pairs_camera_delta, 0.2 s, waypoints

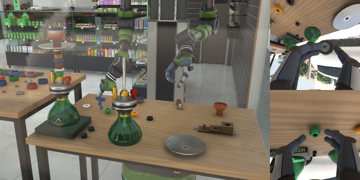R -147 89 1473, -2 99 -10, 98 0 -19, 49, tips 0 -33 145, 12 33 146, -12 33 146. L 156 -38 1235, -53 84 -10, 55 26 -79, 37, tips 0 62 146, 12 9 131, -12 6 136. Base. Camera 1277, 0 -95 -31

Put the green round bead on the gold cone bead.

R: position x=+0 y=+13 z=+5 rotation rx=+0.0 ry=+0.0 rz=+0.0 grip=-8 thumb thumb_x=+0 thumb_y=+5 thumb_z=+0 index index_x=+0 index_y=-4 index_z=+0 middle middle_x=+0 middle_y=-5 middle_z=+0 | L: grip=-1 thumb thumb_x=+0 thumb_y=+0 thumb_z=+0 index index_x=+0 index_y=+0 index_z=+0 middle middle_x=+0 middle_y=+0 middle_z=+0
